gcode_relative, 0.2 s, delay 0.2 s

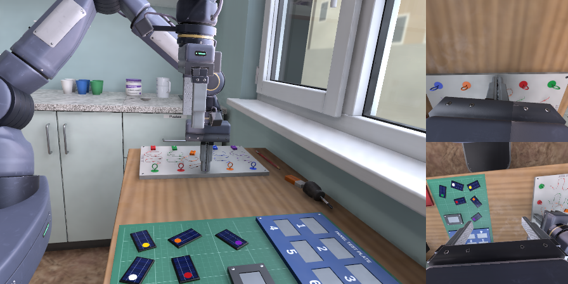R 440 65 187, 0 0 -100, 0 100 0, 110. L 510 243 16, 0 0 -100, -99 10 0, 1. Camera 358 -450 282, 23 94 -27, 97 -22 6

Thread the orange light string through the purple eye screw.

T1 G91 G1 X-1.4 Y-27.1 Z-0.2
T2 G91 G1 X1.4 Y-17.3 Z0.6 A0.3 B-0.4 C1.5 S0.3
